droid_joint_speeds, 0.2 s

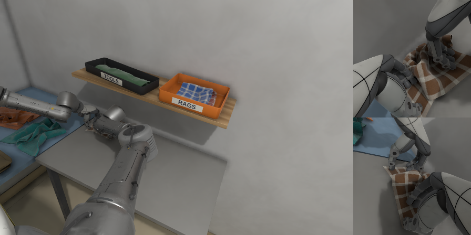R joints 83 2 -97 53 72 -31 37, 727 225 16, 1 3 -100, 69 72 3, 28, tips 15 28 133, 25 71 135, 7 73 135, -11 71 131. L joints 64 63 -90 89 44 -31 62, 746 346 17, 4 -1 -100, -99 15 -4, 42, tips 14 -22 134, 25 -80 135, 6 -80 135, -12 -81 131. Torso joints 703. Base. Camera 62 -352 752, 78 25 -57, 38 -91 13

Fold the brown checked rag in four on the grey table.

[-0.01, 0.06, -0.01, 0.11, -0.11, -0.01, 0.12, 0.78, 0.003, 0.012, 0.003, 0.000, -0.006, 0.000, 0.000, -0.012, 0.000, 0.000, -0.015, 0.000, 0.00, 0.00, 0.00, 0.00, 0.00, 0.00, 0.00, 0.59, 0.000, 0.000, 0.000, 0.000, 0.000, 0.000, 0.000, 0.000, 0.000, 0.000, 0.000, 0.000, 0.000, 0.000, 0.000, 0.00]
